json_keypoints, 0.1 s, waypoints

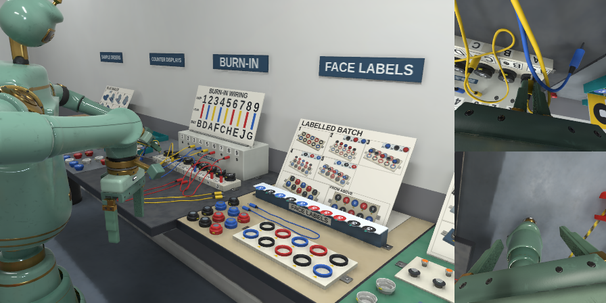R 284 -369 157, -1 0 -100, -54 -84 0, 110. L 516 536 69, 67 25 -70, -35 94 0, 11. Base. Camera 228 -1131 528, 34 90 -28, 93 -36 -1
{"right": {"points": [285.3, -369.5, 277.0, 319.1, -314.1, 156.9, 249.4, -423.8, 157.1]}, "left": {"points": [436.4, 505.7, 152.9, 511.0, 549.9, 68.5, 521.8, 521.3, 68.6]}, "base": [0.0, 0.0, 0.000]}

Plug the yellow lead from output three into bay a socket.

{"right": {"points": [285.1, -369.7, 277.0, 319.2, -314.2, 157.1, 249.4, -423.9, 157.0]}, "left": {"points": [435.4, 505.3, 150.0, 511.8, 544.6, 65.7, 518.9, 525.9, 65.7]}, "base": [0.4, 0.1, -0.001]}
